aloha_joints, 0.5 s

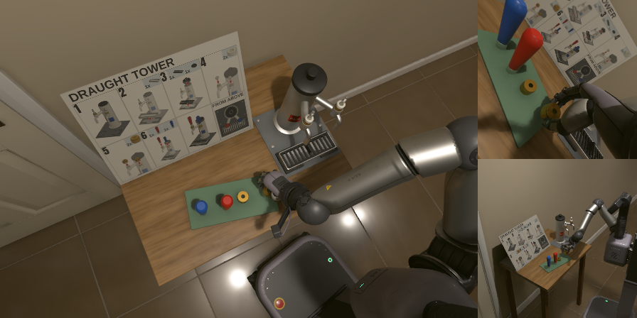R joints 138 11 52 122 -100 -55 112, 432 44 865, 0 0 -100, 100 -5 0, 26, tips 12 19 104, 20 57 105, 5 58 105, -8 34 48. Torso joints 647. Base. Camera 371 255 1668, 21 -24 -95, -60 -80 7
[2.408, 0.196, 0.901, 2.121, -1.738, -0.964, 1.949, 0.32, 0.012, 0.019, 0.104, 0.020, 0.057, 0.105, 0.005, 0.058, 0.105, -0.008, 0.034, 0.048, 0.647, 0.000, 0.000, 0.000]

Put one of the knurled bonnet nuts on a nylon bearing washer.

[2.569, 0.639, 0.878, 2.239, -1.573, -0.807, 1.179, 0.13, 0.013, 0.033, 0.101, 0.019, 0.051, 0.104, 0.005, 0.050, 0.103, -0.009, 0.036, 0.047, 0.647, 0.000, 0.000, 0.000]
